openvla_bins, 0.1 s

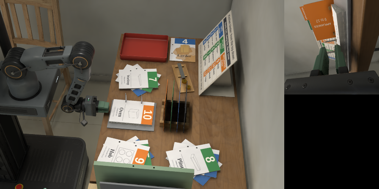R -177 64 1896, 99 10 -3, -5 69 72, 17. Base. Camera 1464, 0 -69 -73

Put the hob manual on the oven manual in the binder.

128 125 119 129 129 130 64 128 128 128
